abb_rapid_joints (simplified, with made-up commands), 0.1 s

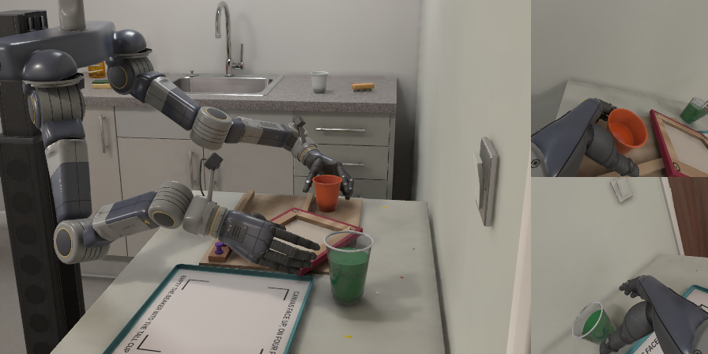R joints 50 33 -23 83 48 -49 42, 638 -400 157, 69 60 -41, 65 -76 0, 96, tips 15 -9 124, 21 103 125, 3 102 125, -12 102 122, -28 102 103. L joints -18 66 96 61 -4 -88 -36, 639 144 65, 2 -87 -49, -100 -2 -1, 94, tips 15 7 124, 21 -101 126, 4 -102 125, -13 -102 122, -28 -101 104. Torso joints 533. Base. Camera 806 -1499 646, -19 93 -31, 98 19 -2
T_ROB_R: MoveAbsJ [50.3,33.3,-22.8,82.7,47.6,-49.5,41.7], v10, fine, tool0;
T_ROB_R: g_MoveTo 95.9;
T_ROB_R: Set_thumb [15.1,-8.5,124.2];
T_ROB_R: Set_index [21.2,102.6,125.3];
T_ROB_R: Set_middle [3.5,102.1,125.5];
T_ROB_R: Set_ring [-12.4,102.4,121.7];
T_ROB_R: Set_little [-27.8,102.2,103.5];
T_ROB_L: MoveAbsJ [-18.1,65.9,95.9,60.9,-4.4,-87.9,-36.1], v10, fine, tool0;
T_ROB_L: g_MoveTo 93.9;
T_ROB_L: Set_thumb [15.1,7.5,124.3];
T_ROB_L: Set_index [21.1,-101.3,125.7];
T_ROB_L: Set_middle [4.0,-101.6,125.3];
T_ROB_L: Set_ring [-12.5,-101.9,121.6];
T_ROB_L: Set_little [-28.2,-101.3,104.0];
Set_torso [532.9];
Set_base [0.0,0.0,0.0];

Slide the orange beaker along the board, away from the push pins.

T_ROB_R: g_MoveTo 96.0;
T_ROB_R: Set_thumb [14.9,-8.3,124.4];
T_ROB_R: Set_index [21.2,102.5,125.3];
T_ROB_R: Set_middle [3.5,102.3,125.5];
T_ROB_R: Set_ring [-12.3,102.6,121.7];
T_ROB_R: Set_little [-27.7,102.5,103.6];
T_ROB_L: g_MoveTo 88.5;
T_ROB_L: Set_thumb [15.1,2.5,124.3];
T_ROB_L: Set_index [21.1,-98.3,125.7];
T_ROB_L: Set_middle [4.0,-96.6,125.3];
T_ROB_L: Set_ring [-12.5,-96.9,121.6];
T_ROB_L: Set_little [-28.2,-97.3,106.0];
Set_base [-0.2,-0.1,0.0];
